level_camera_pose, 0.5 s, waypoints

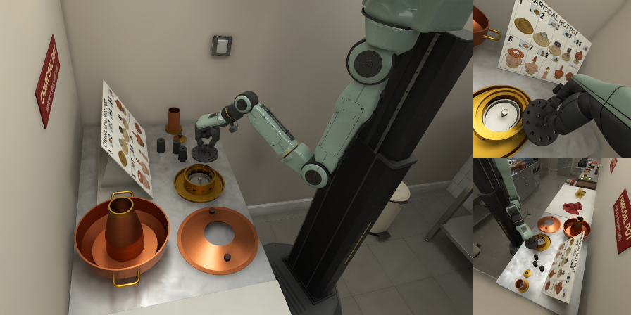R -7 813 1036, -1 100 1, -96 -2 27, 0, tips 19 42 148, 23 67 150, 8 54 76, -13 52 68. Camera 942, 9 63 77, 99 -14 0
R498703509499600501404498527000t500500500i500500500m500500500r500500500

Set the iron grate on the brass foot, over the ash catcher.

R496703487499600500404499527000t503516495i502484494
